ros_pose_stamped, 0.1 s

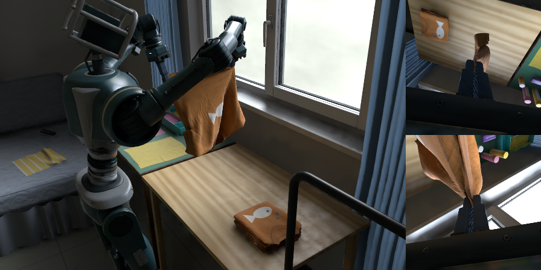R 591 40 1295, 23 50 -84, -6 86 50, 3. L 284 38 1290, 17 -21 -96, 2 98 -21, 3. Base. Camera -272 -1196 1674, 45 79 -42, 86 -52 -5
right_pose: {position: {x: 0.5915, y: 0.0397, z: 1.2949}, orientation: {x: -0.001, y: 0.958, z: 0.260, w: 0.121}}
right_gripper: {position: 0.0026}
left_pose: {position: {x: 0.2839, y: 0.0379, z: 1.2905}, orientation: {x: 0.001, y: 0.991, z: -0.106, w: 0.088}}
left_gripper: {position: 0.0027}
base: {forward: 0.0000, left: 0.0000, turn_left: 0.000}

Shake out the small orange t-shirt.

right_pose: {position: {x: 0.5907, y: 0.0622, z: 1.2519}, orientation: {x: -0.001, y: 0.958, z: 0.260, w: 0.122}}
right_gripper: {position: 0.0003}
left_pose: {position: {x: 0.2880, y: 0.0595, z: 1.2475}, orientation: {x: 0.000, y: 0.991, z: -0.106, w: 0.087}}
left_gripper: {position: 0.0003}
base: {forward: 0.0002, left: 0.0000, turn_left: 0.000}
